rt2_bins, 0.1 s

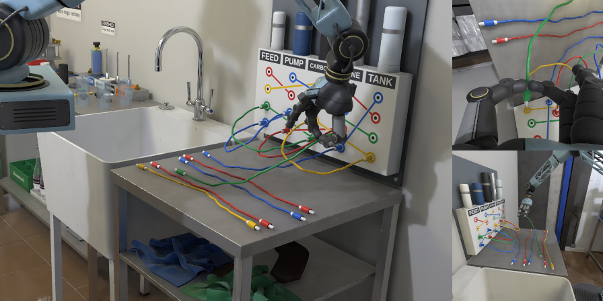R 778 -132 1024, 4 31 -95, -9 95 30, 0, tips 0 -12 158, 30 95 176, 0 10 160, -30 95 176. Base. Camera -33 -1335 1436, 40 87 -30, 91 -40 5

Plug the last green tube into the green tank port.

0 145 133 128 134 130 140 255 128 128 128 128 128 128 128 128 128 128 128 128 128 128 128
